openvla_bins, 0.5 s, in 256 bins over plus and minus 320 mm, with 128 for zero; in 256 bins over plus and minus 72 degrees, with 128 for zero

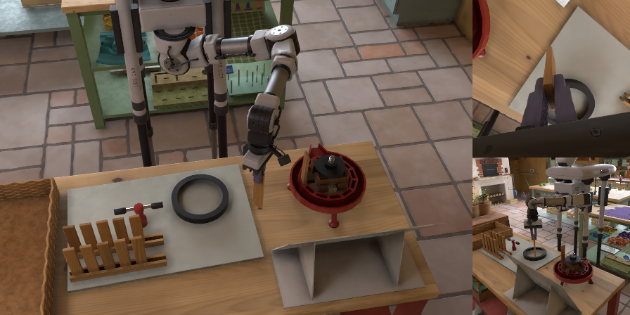R 64 55 1553, 0 68 73, -50 63 -59, 9. Base. Camera 1439, 0 -67 -74

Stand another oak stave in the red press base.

176 110 140 128 147 150 0 128 128 128
